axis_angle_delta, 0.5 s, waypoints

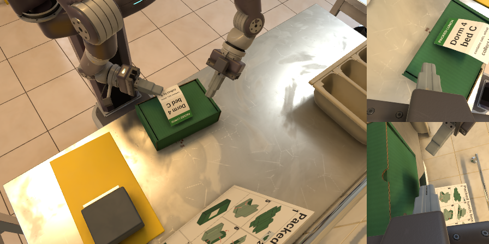R 387 -22 122, 82 57 -9, 13 -2 99, 0. L 490 101 133, 17 -59 -79, -97 -26 -1, 0. Base. Camera 789 -255 776, -36 31 -88, 60 80 4

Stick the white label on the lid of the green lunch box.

right position: 0.0 -0.2 -0.3; rotation: -0.56 0.80 -0.22 0.3; gripper: 0.0
left position: 0.3 -1.3 -0.1; rotation: 0.05 0.08 -1.00 1.0
